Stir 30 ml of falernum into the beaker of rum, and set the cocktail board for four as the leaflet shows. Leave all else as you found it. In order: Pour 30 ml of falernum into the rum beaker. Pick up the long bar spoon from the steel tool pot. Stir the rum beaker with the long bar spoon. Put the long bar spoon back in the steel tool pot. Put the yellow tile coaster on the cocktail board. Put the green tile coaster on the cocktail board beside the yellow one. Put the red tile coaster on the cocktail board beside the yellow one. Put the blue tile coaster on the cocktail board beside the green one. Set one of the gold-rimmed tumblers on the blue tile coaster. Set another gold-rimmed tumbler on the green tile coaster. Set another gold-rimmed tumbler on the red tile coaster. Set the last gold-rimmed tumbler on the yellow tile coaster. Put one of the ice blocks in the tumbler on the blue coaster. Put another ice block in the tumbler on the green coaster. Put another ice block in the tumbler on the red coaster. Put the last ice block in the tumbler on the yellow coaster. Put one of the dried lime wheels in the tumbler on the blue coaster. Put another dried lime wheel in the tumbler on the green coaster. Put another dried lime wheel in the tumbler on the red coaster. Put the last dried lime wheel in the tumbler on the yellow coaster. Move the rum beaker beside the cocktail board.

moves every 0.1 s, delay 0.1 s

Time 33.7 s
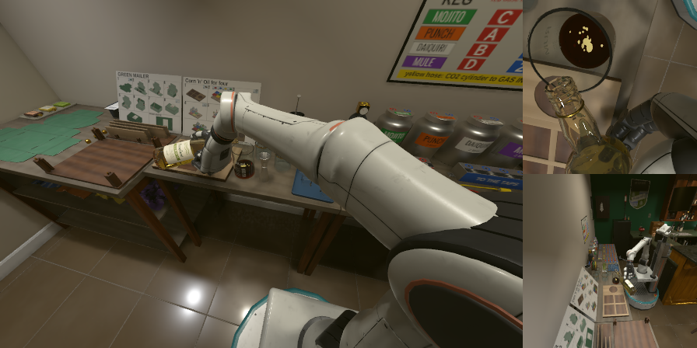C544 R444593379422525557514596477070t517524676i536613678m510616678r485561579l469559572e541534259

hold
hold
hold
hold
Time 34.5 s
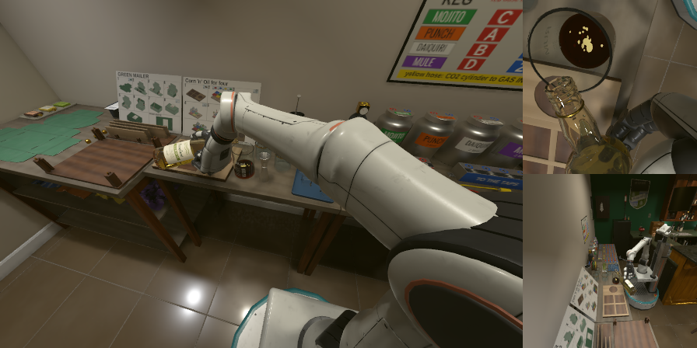C544 R444593379422525557514596477070t517524676i536613678m510616678r485561579l469559572e541534259

R503483498502500491500
R503477498503500488500
R504477499503500486500
R506476501503500485500
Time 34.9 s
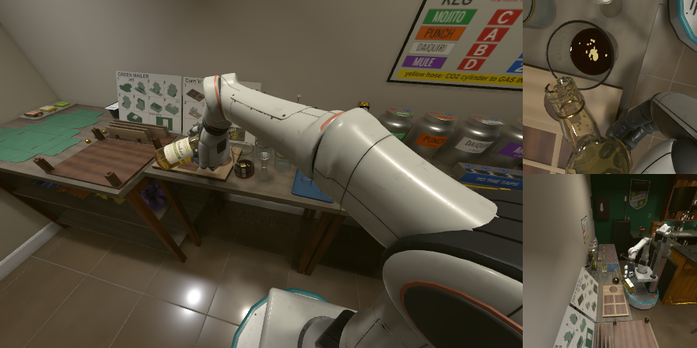C544 R446588378426536557530593480070t517524676i536613678m510617678r485561579l469559572e540534260

R507475501504501484500
R509476502504501483500
R511478502504501483500
R512480502504501483500
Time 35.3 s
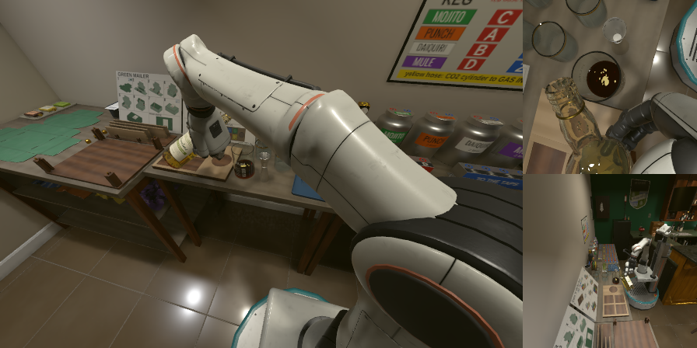C544 R449581379436549559551584485070t516524676i536613678m510617678r485561579l469559572e536535264

R514480502505501482500
R517481507506500482500
R521482514508498482500
R525483529510496481500
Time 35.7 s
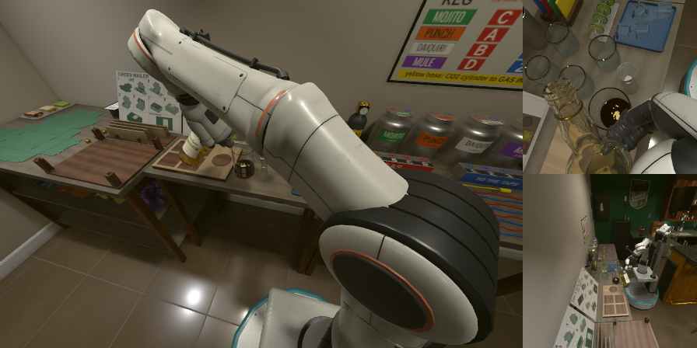C544 R457573382454562564576565492070t516524676i535613678m510616678r485561579l469559572e530537268

R527484542512495481500
R529486551511495481500
R530488552509496482500
R533489551507495482500
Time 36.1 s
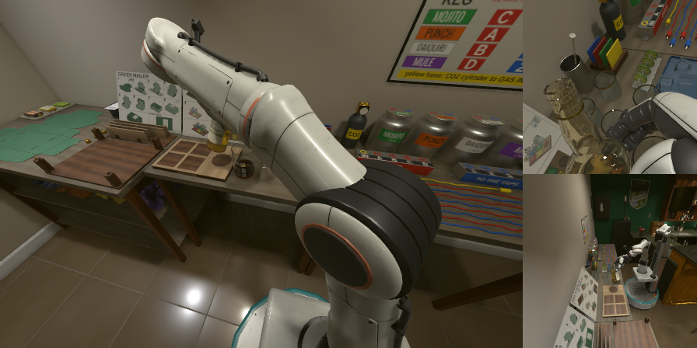C544 R469568401467564569592540507070t516523676i535612678m509616678r485561579l469559572e526539274

R537491550505495481500
R540492548503495482500
R541494547501495483500
R542494546501496486500
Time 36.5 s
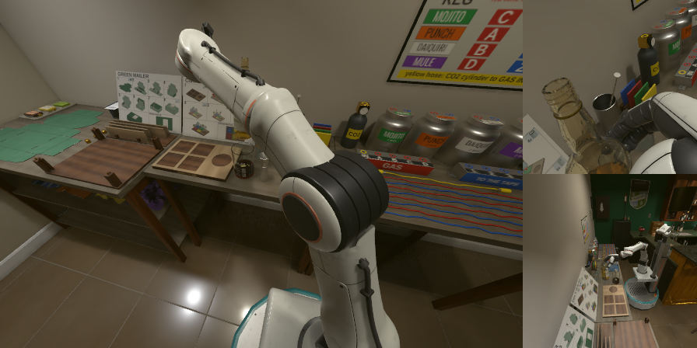C544 R482567421477568570597516516070t516523676i535612678m509616678r485561579l469559572e523544285

R542494546501497488500
R541495548502498491500t506541490
R538497548503498496500
R533498544505499500500
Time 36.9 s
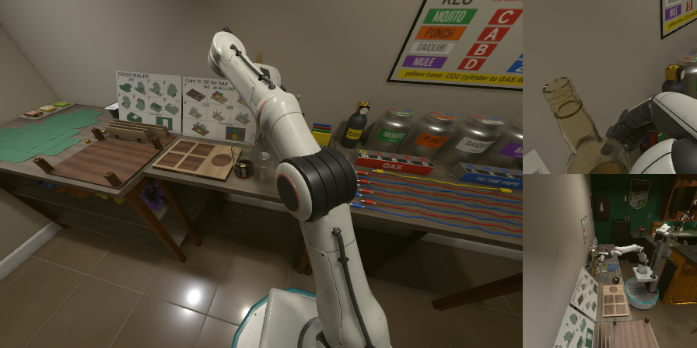C544 R501567445486572568597498522070t517522676i535612678m509615678r485561579l469559572e522552299

R526497537507500503500
R518496527506500504500
R512495517505500504500
R506495507
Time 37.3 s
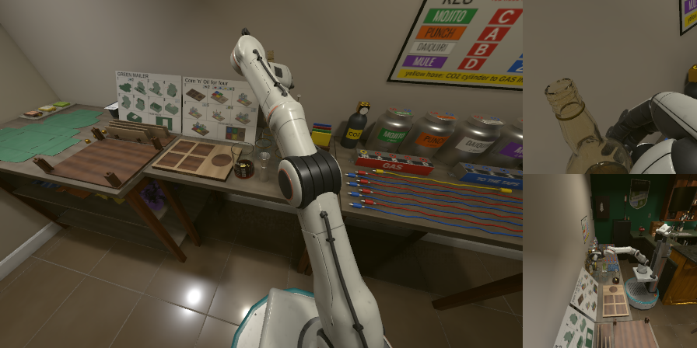C544 R510568461482567572597501523070t516522676i535612678m509615678r485561579l469559572e524562311

hold
hold
R501495497501501499500
hold
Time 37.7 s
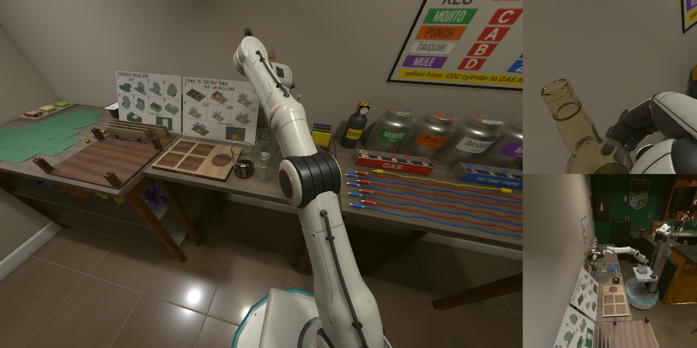C544 R511567462482566573597502523070t515522676i535611678m509615678r485561579l469559572e525563312

hold
R502504500501499499500
R503513502501498499500
R504523505501498500500
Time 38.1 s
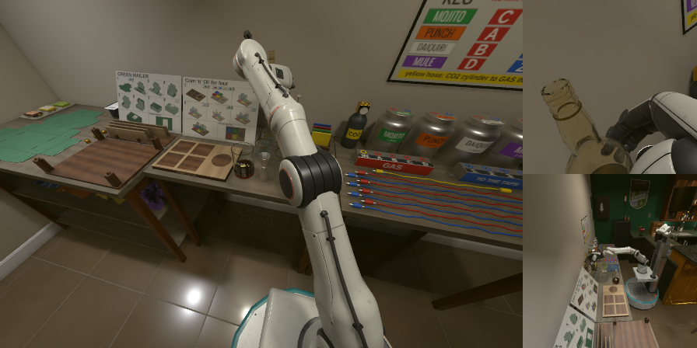C544 R511569463482565574597500524070t515522676i535611678m509615678r485561579l469559572e525562312

R504527506501497500500
R504528506501496499500
R505525506501496499500
R506522505501496500500
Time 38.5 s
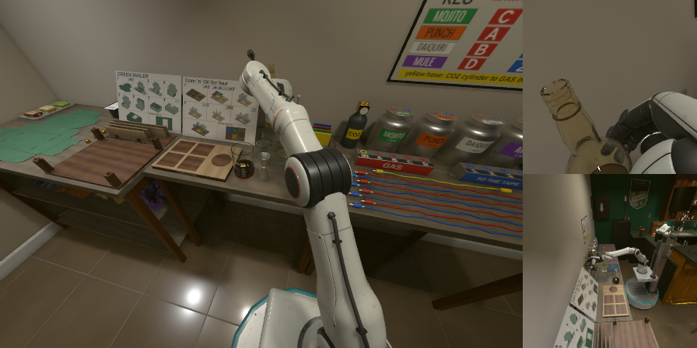C544 R512582466479565573596499528070t515522676i535611678m509615678r485561579l469559572e527559310

R505520505501496501500
R504516504500496500500
R504512503500496500500
R503507501
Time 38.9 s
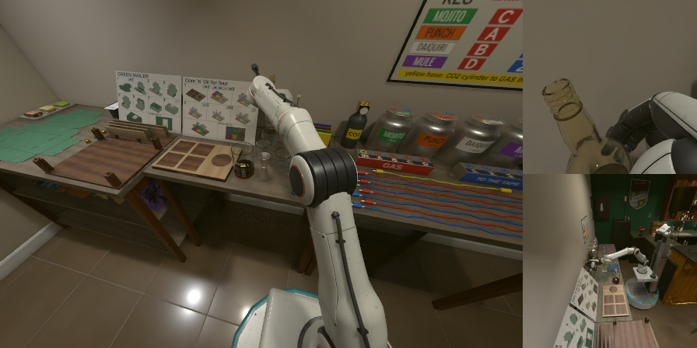C544 R513593470474565572594499534070t515522676i535611678m509615678r485561579l469559572e529559310

R502503499
hold
hold
R500499498
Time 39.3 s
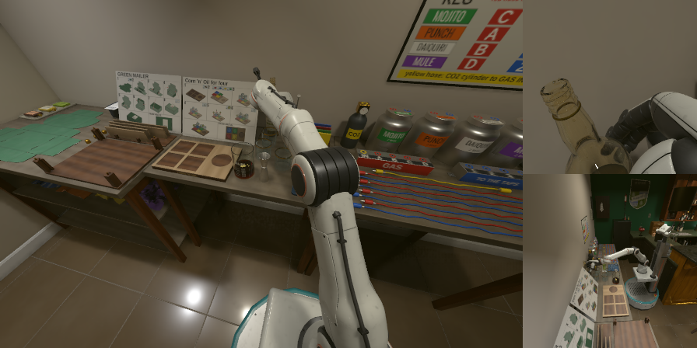C544 R514595470473564572593499535070t516522676i535611678m509615678r485561579l469559572e530558310

hold
R501496498
hold
hold
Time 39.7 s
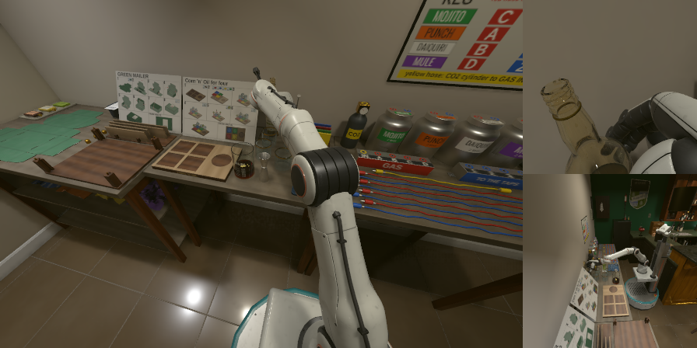C544 R514595470473564572594499535070t516522676i535611678m509615678r485561579l469559572e530558310

hold
hold
hold
hold
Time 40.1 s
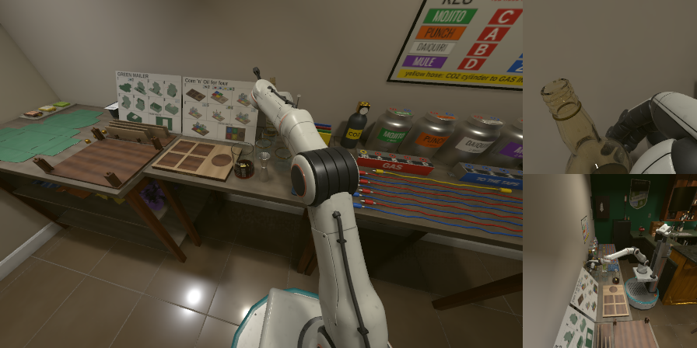C544 R514594470473564572594499535070t516522676i535611678m509615678r485561579l469559572e530559310

hold
Rt506539492i497479497m499479496
R501498499t503519498i499490499m500490499
Rt501500500i501500500m501500500r501500500l499500500
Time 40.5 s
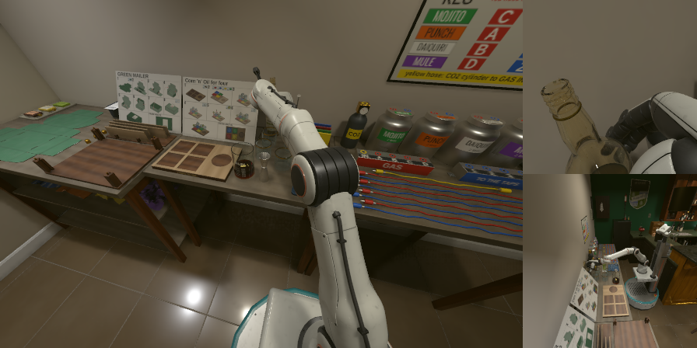C544 R514594470473564572594499535070t516522676i535611678m509615678r485561579l469559572e530558310

R501499498t500499500i500501500m500501500
Rt500499500i500502500m500502500
Rt500499500i500502500m500502500
Rt501497500i500503500m500503500r499500500l501500500
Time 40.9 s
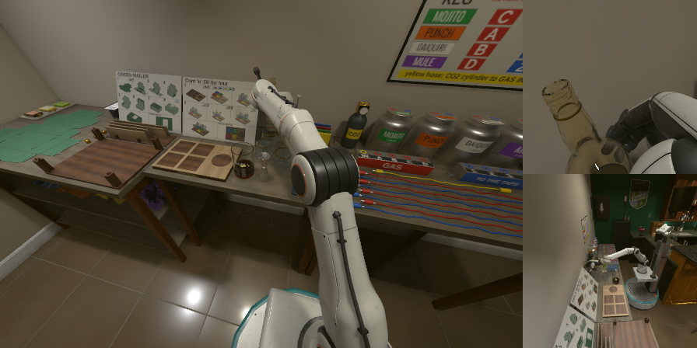C544 R514594470473564572594499535075t515520676i535614678m509618678r486561579l467559572e530558310

Rt503491500i499508500m500508500r499497504l502498503
Rt504489500i498512499m500512499r500497509l501499504
Rt504492500i498510499m500512499r500499507l502497508
Rt503497500i498506499m500508499r500499504l501499504
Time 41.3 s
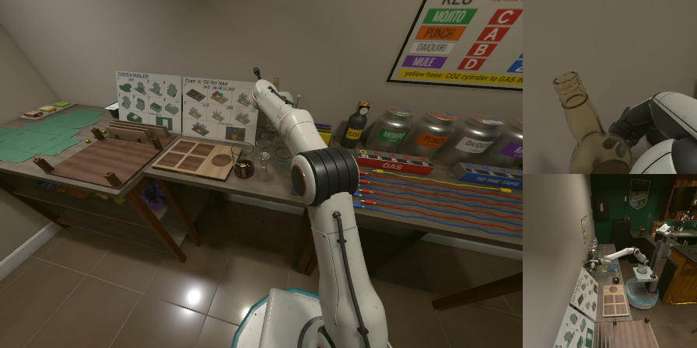C544 R514595470473564572594500535095t518511676i534626678m509628678r486558585l469558575e530559310

Rt502500500i500499500m500498500r500500503l502497505
Ri500495500m500494500l501498504
Rm500492500r500500503
Rm500494500r500500503l500500502
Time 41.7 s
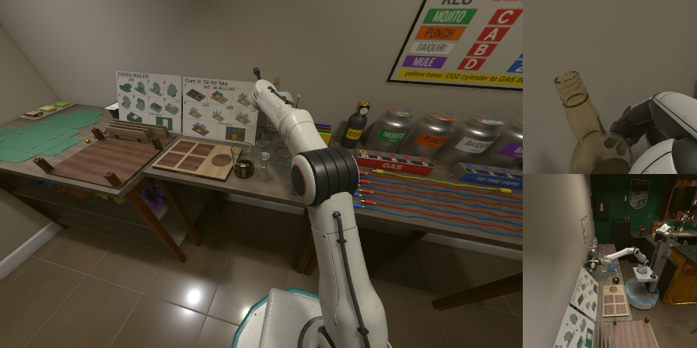C544 R514594470473564572594499535097t521509676i533626677m509629678r486558589l470555581e530559310

Ri500497501r500500503l500501502
Rm500497500
R500495496500502500500m500497500r500499502
R500489492500506500500i500497500m500497500
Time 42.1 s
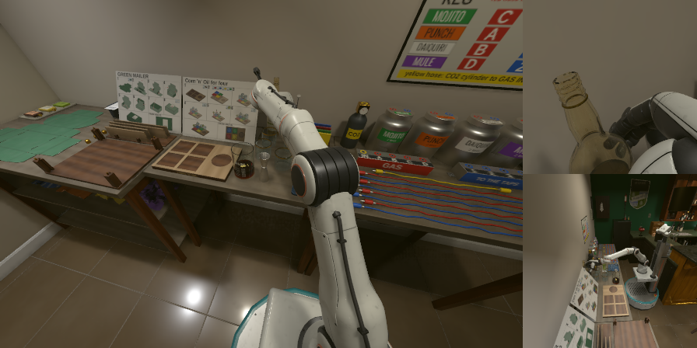C544 R514594470474564572594499535094t521509676i533624678m509625678r486558593l470555584e530559310

R500482488500511500500m500497500
R500476486500514500500
R498476488500513500500m500501500
R498480491500511500500
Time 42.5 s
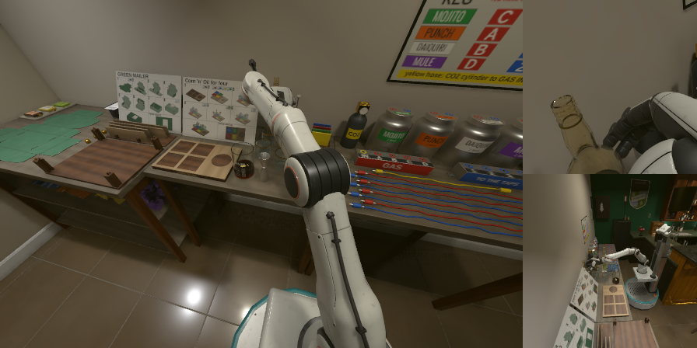C544 R515588466483564575598500522092t521510676i534623678m509622678r486557594l470555584e527560310

R499488495500507500500i500501500
R500495497
R501498499500501500500
hold
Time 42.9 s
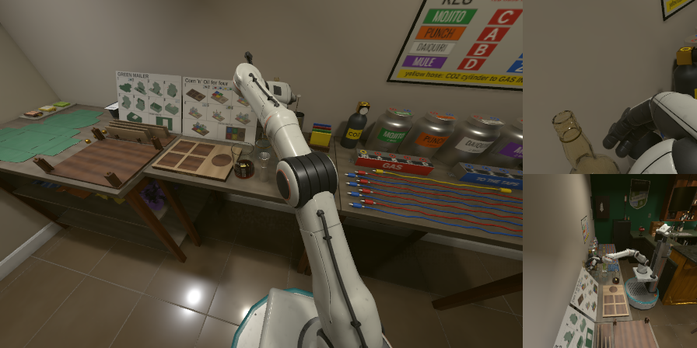C544 R514583464491564576599500512092t521510676i533622678m509623678r486557594l470555584e523564313

hold
hold
R501497498
R501494498e499497501
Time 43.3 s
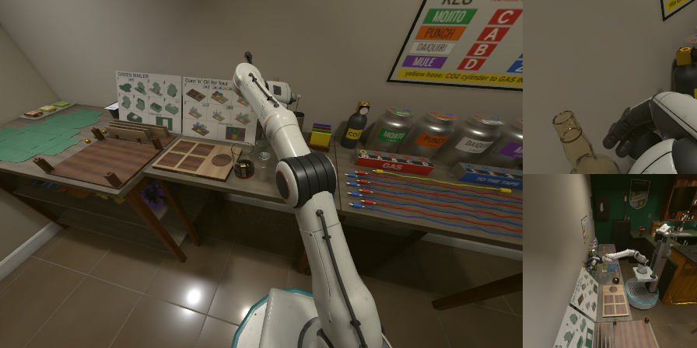C544 R514582464492564576599500511092t521510676i533623678m509623678r486557594l470555584e523564314

R501490498e499492501
R501486499e499488501
R501483499e499484501
R501479499e499482502
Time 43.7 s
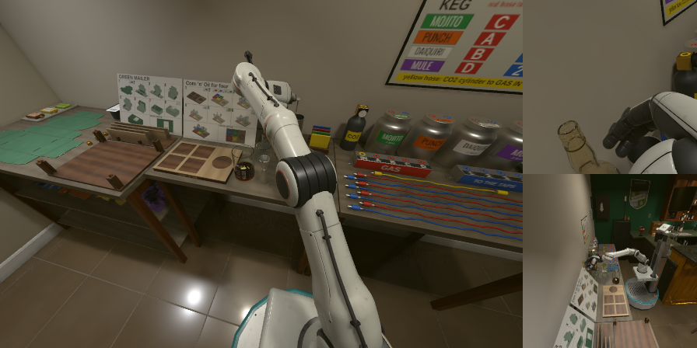C544 R514582464492564576599500511092t521510676i533623678m509623678r486557594l470555584e523565314

R501474498e499482502
R501474498e499484502
R501479499e499484502
R500482499e499483501
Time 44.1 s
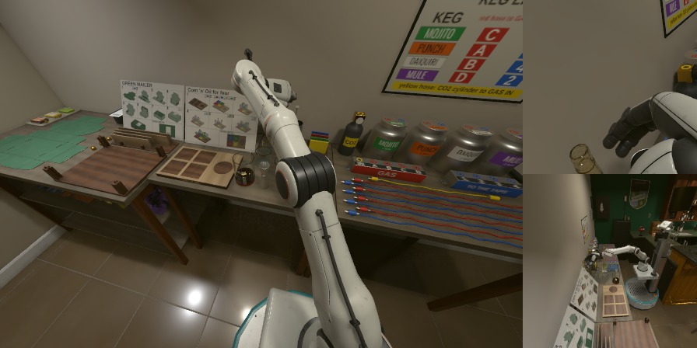C544 R514580464492564576599500511092t521510676i533623678m509623678r486557594l470555584e523566314

R501481499e499482501
R501480498e499482501
R501481498e499482501
R500481499e499482501
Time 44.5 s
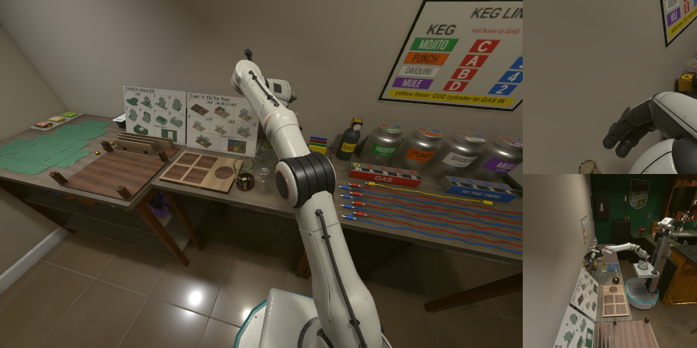C544 R514580464492564576599500511092t521510676i533623678m509623678r486557594l470555584e523566314

R501479499e499481501
R501479498e499481501
R501480498e499482501
R501480499e499483501
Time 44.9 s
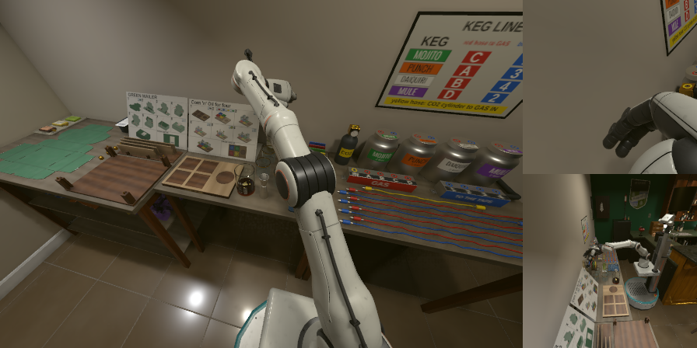C544 R514580464492564576599500511092t521510676i533623678m509623678r486557594l470555584e523566314

R501480499e499483502
R501479498e499482501
R501481498e499482501
R501481498e499482501
